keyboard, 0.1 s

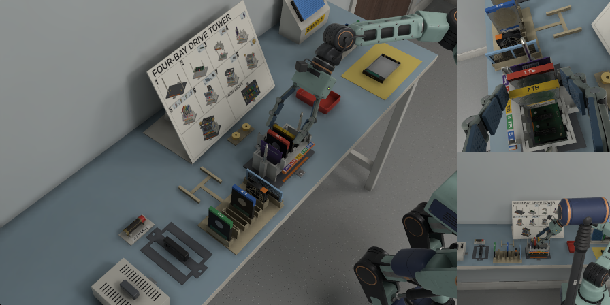R 199 1083 1003, -46 71 -54, -76 0 65, 81. Base. Camera 1212, 3 76 64, 100 -4 0

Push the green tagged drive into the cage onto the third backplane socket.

> d1 r11 s1
